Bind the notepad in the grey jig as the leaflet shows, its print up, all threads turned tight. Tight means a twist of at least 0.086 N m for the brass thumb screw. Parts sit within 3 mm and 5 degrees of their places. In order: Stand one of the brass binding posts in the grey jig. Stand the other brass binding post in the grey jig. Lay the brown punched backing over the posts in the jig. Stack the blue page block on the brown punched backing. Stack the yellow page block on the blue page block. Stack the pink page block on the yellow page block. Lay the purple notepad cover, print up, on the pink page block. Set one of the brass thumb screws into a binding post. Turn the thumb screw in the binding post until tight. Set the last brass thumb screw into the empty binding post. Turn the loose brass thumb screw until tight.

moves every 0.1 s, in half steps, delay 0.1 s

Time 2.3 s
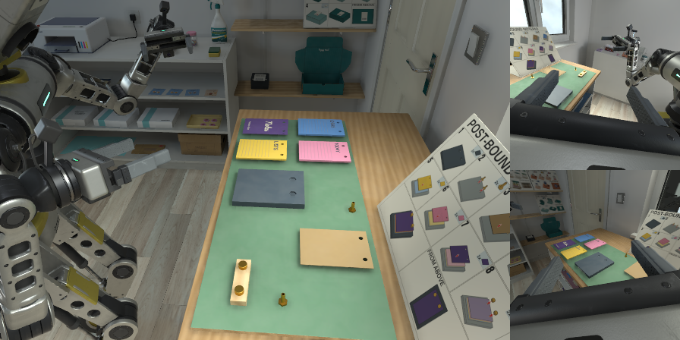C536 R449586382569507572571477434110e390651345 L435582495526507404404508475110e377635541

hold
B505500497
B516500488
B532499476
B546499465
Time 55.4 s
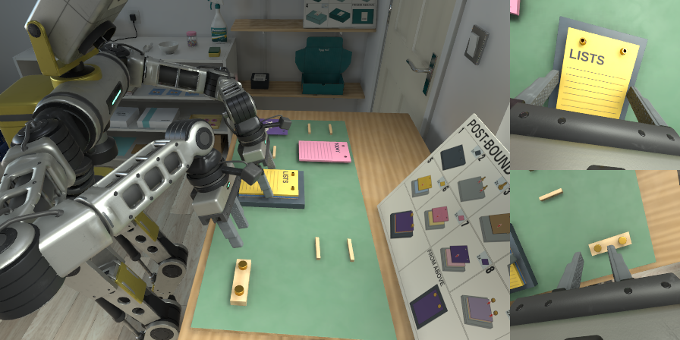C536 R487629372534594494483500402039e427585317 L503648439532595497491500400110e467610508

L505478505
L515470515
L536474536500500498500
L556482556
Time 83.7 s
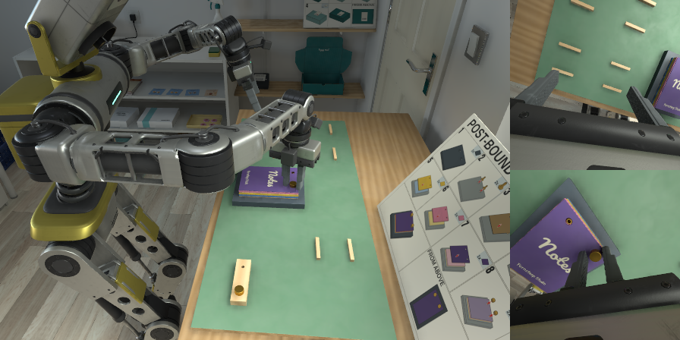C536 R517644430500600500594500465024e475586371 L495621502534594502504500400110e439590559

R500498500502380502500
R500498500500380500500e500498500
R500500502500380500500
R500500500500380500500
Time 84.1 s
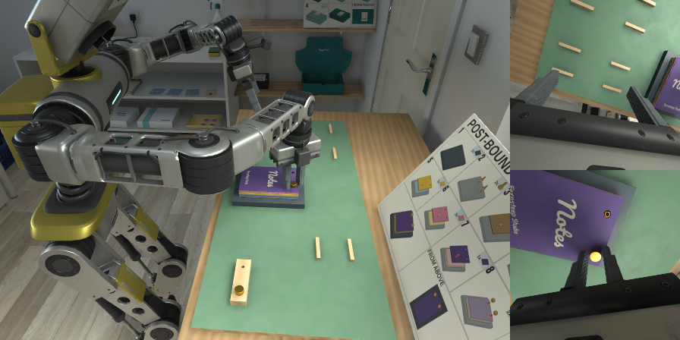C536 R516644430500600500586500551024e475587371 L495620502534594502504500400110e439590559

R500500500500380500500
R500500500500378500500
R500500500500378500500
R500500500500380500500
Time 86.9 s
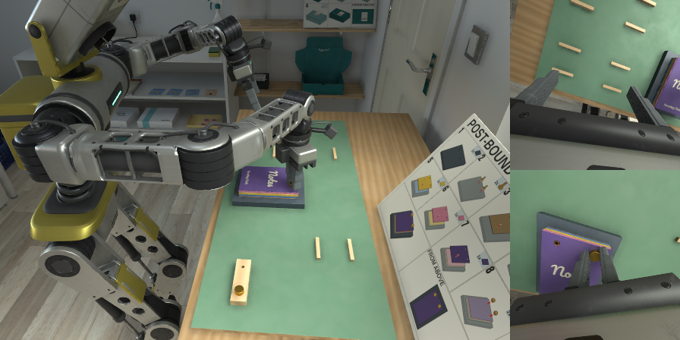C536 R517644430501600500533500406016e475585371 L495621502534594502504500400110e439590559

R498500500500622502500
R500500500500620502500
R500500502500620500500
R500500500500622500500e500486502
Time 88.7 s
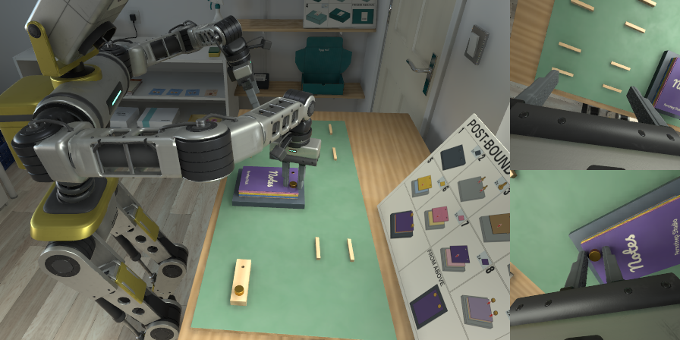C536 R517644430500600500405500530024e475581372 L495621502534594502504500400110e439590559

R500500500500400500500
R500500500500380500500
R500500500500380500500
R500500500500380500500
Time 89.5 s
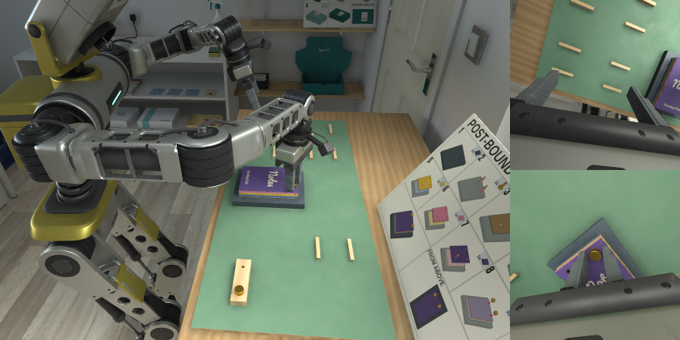C536 R517644430500600500460500408024e475584372 L495621502534594502504500400110e439590559

R500500500500380500500
R500500500502378500500
R500500500502378500500
R500500500500380500500
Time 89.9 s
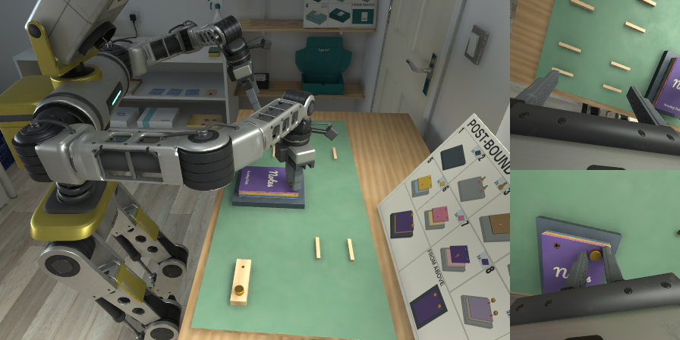C536 R517644430500600500546500411024e475585371 L495621502534594502504500400110e439590559

R500500500500380500500
R500500500500380500500
R500500500500380500500
R500500500500378500500
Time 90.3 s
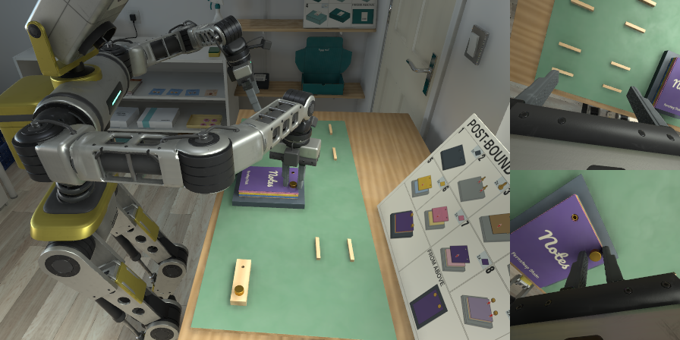C536 R517644430500600500598500480024e475586371 L495621502534594502504500400110e439590559

R500500500500378500500e498496498
R500500500500380500500
R500500500500380500500
R500500500500378500500
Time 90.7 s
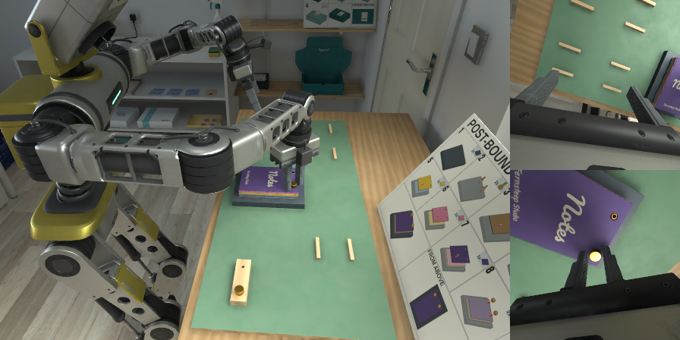C536 R517644430500600500577500564024e475586371 L495621502534594502504500400110e439590559

R500500500500378500500
R500500500500380502500
R500500500500380502500
R500500500500380500500
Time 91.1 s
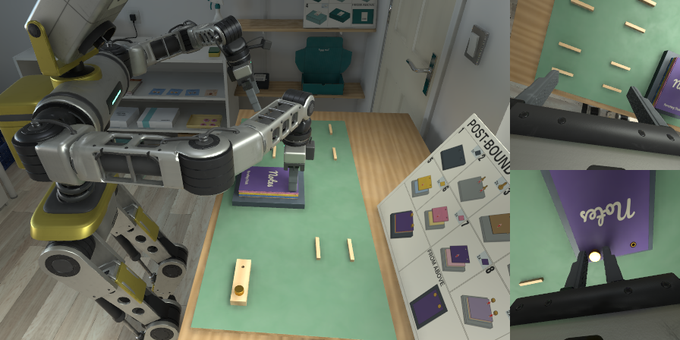C536 R517644430500600500499500600024e475587371 L495621502534594502504500400110e439590559

R500500500500388500489
R500500500500428500500
R500500500500472500500
R500500500500496500494
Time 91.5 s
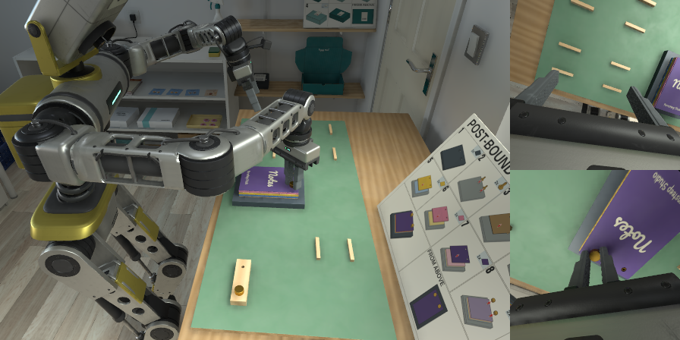C536 R517644430500600500431500573017e475588371 L495621502534594502504500400110e439590559

hold
hold
hold
hold
R500500500500548500500
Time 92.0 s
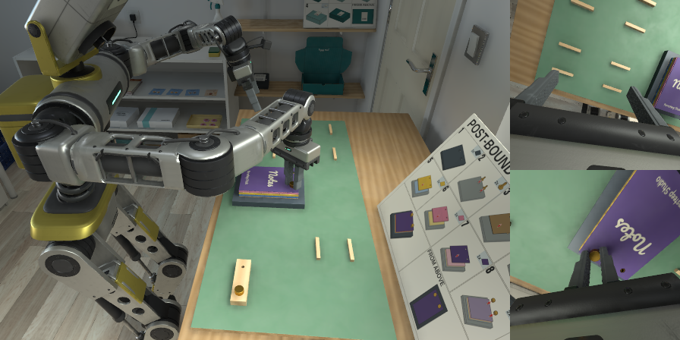C536 R517644430500600500430500572017e475588371 L495621502534594502504500400110e439590559

R500502500500598500500
R500502500500620500500
R500500500500620500500e498492498
R500500500500620500500
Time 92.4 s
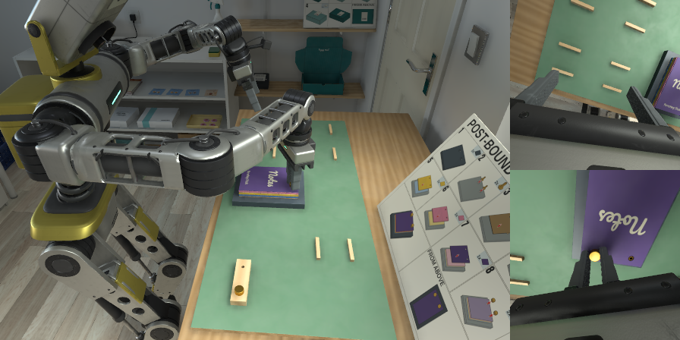C536 R517644430500600500480500598017e475588371 L495621502534594502504500400110e439590559

R500502500500620500500
R500500500500622500500
R500500500500622500500
R500500500498620500500
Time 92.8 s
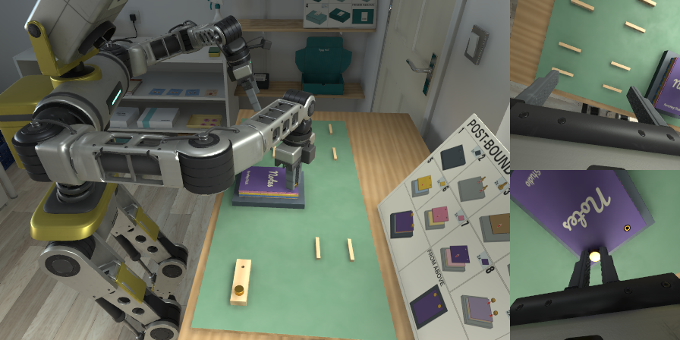C536 R517644430500600500563500577017e475587371 L495621502534594502504500400110e439590559

R500500500498620500500
R500500500500622500500
R498500500500622500500
R498500500500620500500e498492498
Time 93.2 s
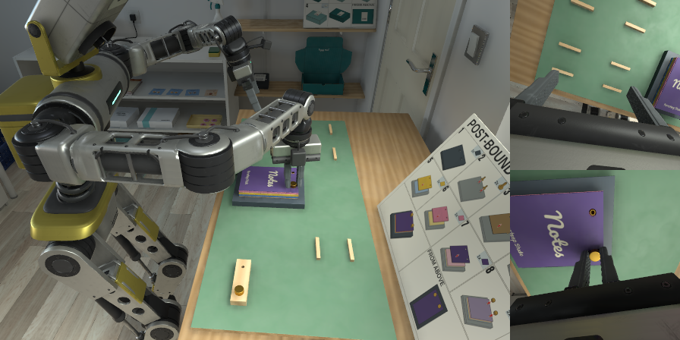C536 R517644430500600500600500499017e475586371 L495621502534594502504500400110e439590559

R498502500500620500500
R498502500500620502500
R498502500500620502500
R498500500500622502500
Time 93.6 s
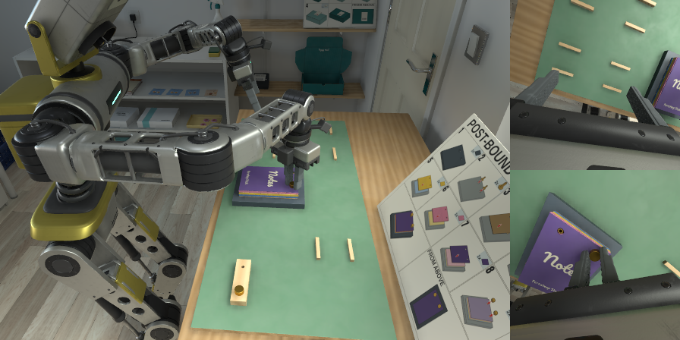C536 R517644430500600500563500422017e475585371 L495621502534594502504500400110e439590559

R498500500500622500500
R500500500500620500500
R500502500500620500500e500490502
R500500500500620502500
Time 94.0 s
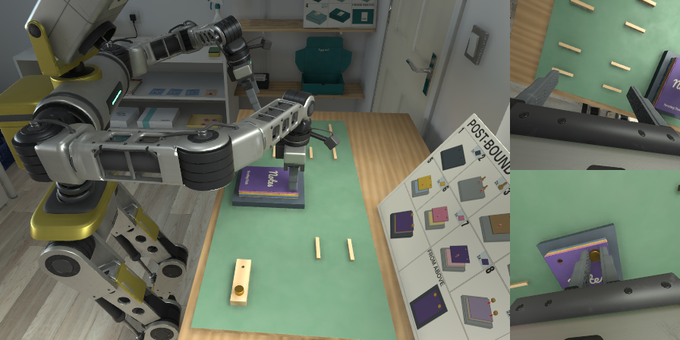C536 R517644430500600500479500402017e475585371 L495621502534594502504500400110e439590559

R500500500500620502500
R500500500500622500500
R498500500498622500500
R500500500500620500500
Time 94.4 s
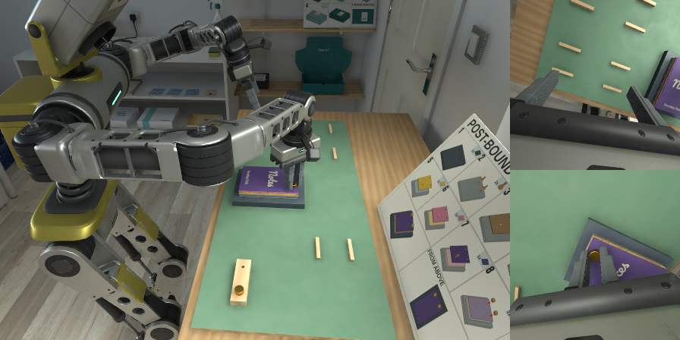C536 R517644430500600500411500455017e475583371 L495621502534594502504501400110e439590559

R500500500500612502510
R500500500500572500508
R500500502500528500500
R500500500
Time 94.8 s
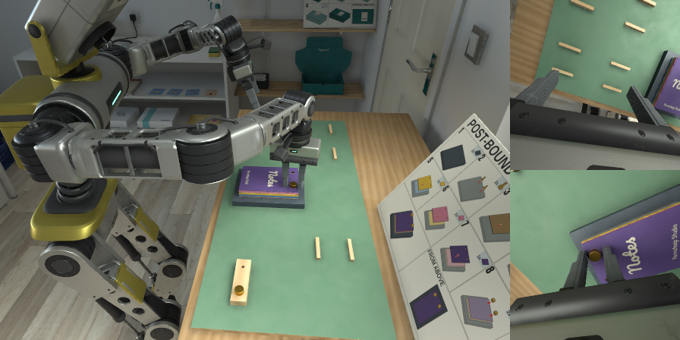C536 R517644430500600500404500527025e475582372 L495621502534594502504500400110e439590559

hold
hold
R500500500500450500500
R500500500500400500500
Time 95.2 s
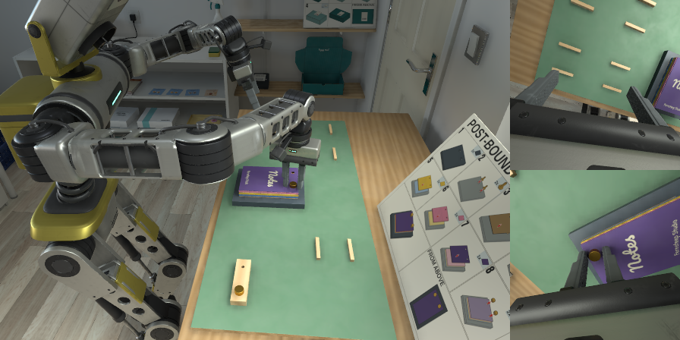C536 R517644430500600500403500526025e475582372 L495621502534594502504500400110e439590559

R500500500500380500500
R500500500500380500500
R500500500500380500500
R500500500500380500500
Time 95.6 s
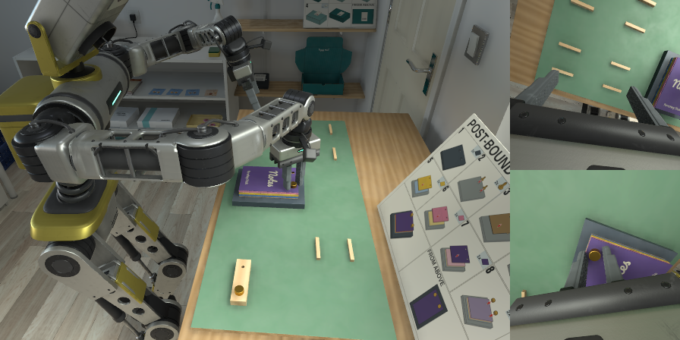C536 R517644430500600500418500443025e475584372 L495621502534594502504500400110e439590559

R500500500500378500500
R500500500500378500500
R500500500500380500500e498498498
R500500500502380500500
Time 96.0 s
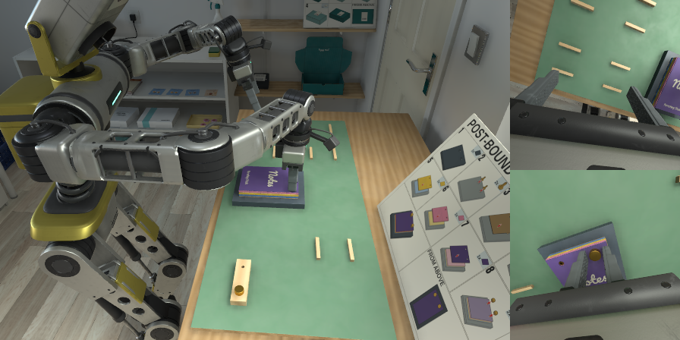C536 R517644430500600500493500400025e475585372 L495621502534594502504500400110e439590559

R500500500502378500500
R500502500500378500500
R500500500500380500500
R500500500500380500500
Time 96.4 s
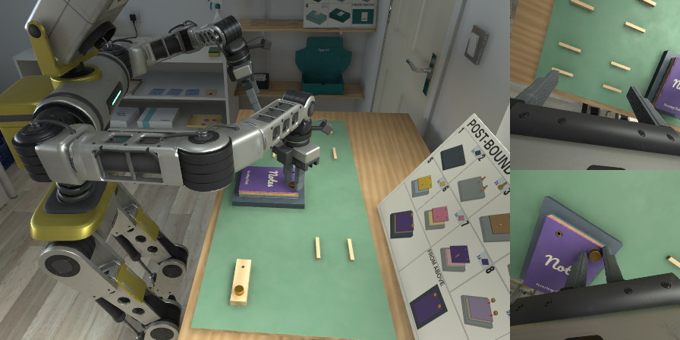C536 R517644430500600500573500432025e475585371 L495621502534594502504500400110e439590559

R500500500500380500500
R500500500500378500500
R500500500502378500500
R500500500502380500500
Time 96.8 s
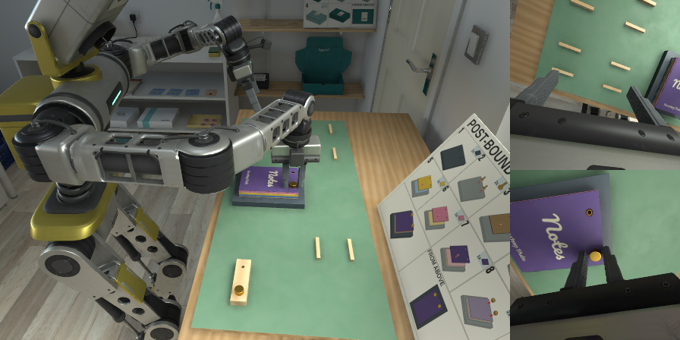C536 R517644430500600500599500514025e475586371 L495621502534594502504500400110e439590559

R500500500500380500500
R500500500500378500500
R500500500500378500500
R500500500500380500500
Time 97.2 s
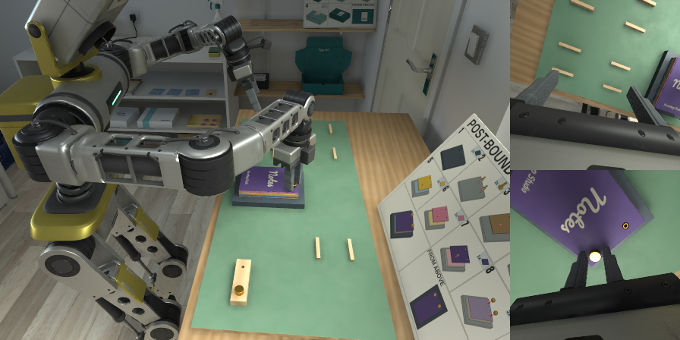C536 R517644430500600500551500586025e475587371 L495621502534594502504500400110e439590559

R500500500500380500500
R500500500500380500500e500498500
R500500500500378500500
R500502500500386500489
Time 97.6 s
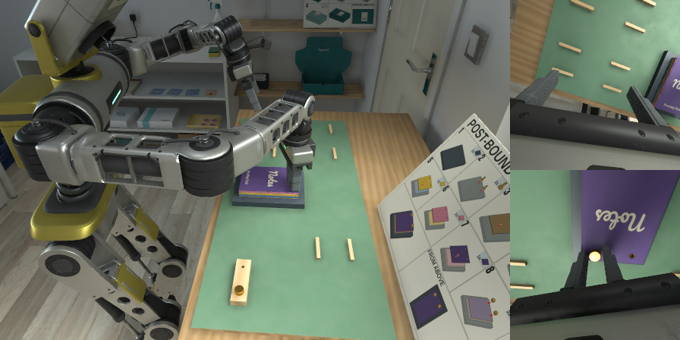C536 R517644430500600500466500594025e475588371 L495620502534594502504500400110e439590559

R500502500500428500500
R500500500500474500500
R500498500500496500494
hold
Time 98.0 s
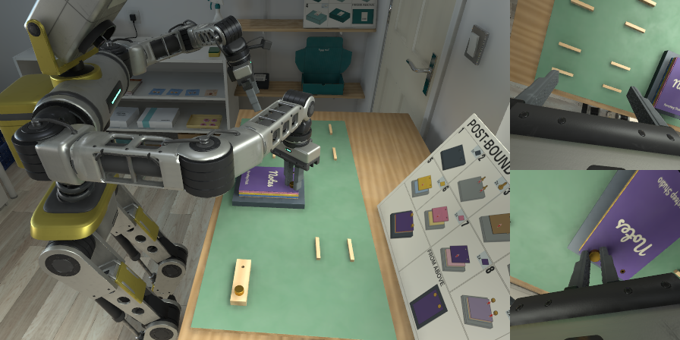C536 R517644430500600500429500571016e475588371 L495621502534594502504500400110e439590559

hold
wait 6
R500498502500550500500
R500498502500600500500
R500498500500618500500
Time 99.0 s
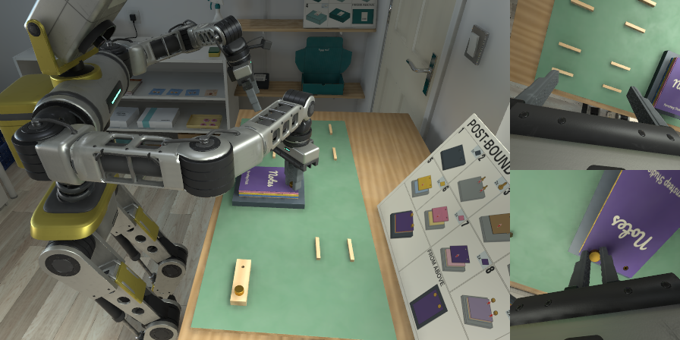C536 R517644430500600500449500586016e475588371 L495621502534594502504501400110e439590559

R500498500500620500500
R500498500500622500500e498490498
R500498500500620500500
R500498500500620500500
